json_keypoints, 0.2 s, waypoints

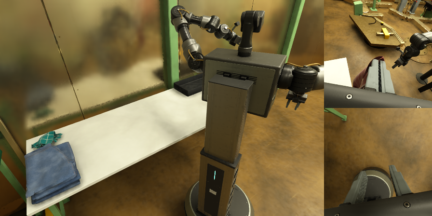R 508 -266 171, 15 8 -98, 4 -100 -7, 43. L 464 98 589, 57 -67 -47, -77 -64 0, 2. Base. Camera -941 -251 964, 65 53 -54, 59 -80 -7
{"right": {"points": [489.5, -275.3, 289.1, 506.9, -234.1, 173.3, 509.3, -297.3, 168.6]}, "left": {"points": [396.2, 179.3, 646.0, 456.0, 91.3, 589.4, 472.8, 105.4, 589.4]}, "base": [0.0, 0.0, 0.000]}

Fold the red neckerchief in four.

{"right": {"points": [490.7, -274.2, 288.7, 507.9, -233.1, 172.9, 510.3, -296.3, 168.2]}, "left": {"points": [397.6, 179.8, 645.5, 458.0, 92.3, 588.8, 473.3, 105.2, 588.8]}, "base": [0.1, 0.0, 0.083]}
